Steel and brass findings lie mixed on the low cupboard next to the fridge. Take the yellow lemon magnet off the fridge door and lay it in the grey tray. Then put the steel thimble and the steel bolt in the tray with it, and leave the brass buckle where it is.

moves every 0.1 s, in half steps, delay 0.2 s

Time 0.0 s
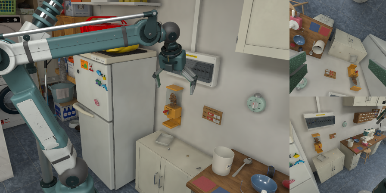C521 R544591513518592534409503541164e374543450

hold
R500494500
R500480500e500482500
R500464500e500464500
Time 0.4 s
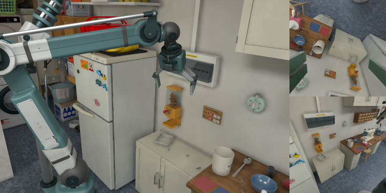C521 R544590513518592534409503541164e375543450

R500454500e500456500
R500452500e500458500
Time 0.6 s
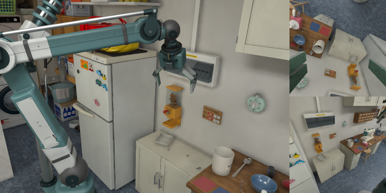C521 R544586513518592534409503541164e375539450

R500456500e500460500
R500466500e498462500
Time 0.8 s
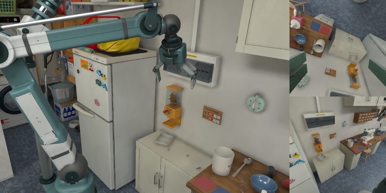C521 R544581513518592534409503541164e375534450

R500480500e496466499
hold
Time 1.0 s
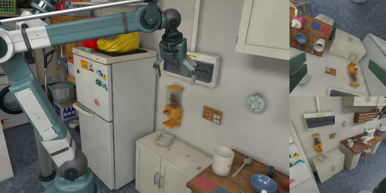C521 R544577513518592534409503541164e375530450

hold
hold
